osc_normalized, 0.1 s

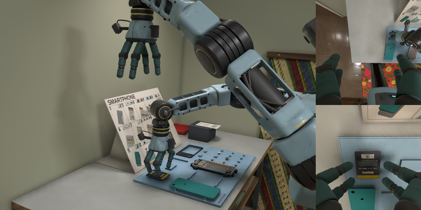R 560 -64 38, -2 0 -100, 0 -100 0, 55, tips 19 -36 119, 19 36 118, -19 36 119, -19 -35 119. L 522 153 410, 0 0 -100, 0 -100 0, 112, tips 19 66 131, 19 -66 131, -19 -66 131, -19 66 131. Base. Camera 80 869 497, 46 -86 -21, -88 -48 5

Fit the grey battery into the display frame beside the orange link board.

[0.003, 0.002, 0.001, 0.000, 0.000, 0.000, 0.00, 0.000, 0.000, 0.000, 0.000, 0.000, 0.000, 0.000, 0.000, 0.000, 0.000, 0.000, 0.000, 0.000, 0.000, 0.000, 0.000, 0.000, 0.000, -1.00, 0.000, 0.000, 0.000, 0.000, 0.000, 0.000, 0.000, 0.000, 0.000, 0.000, 0.000, 0.000, 0.000, 0.000, 0.000]
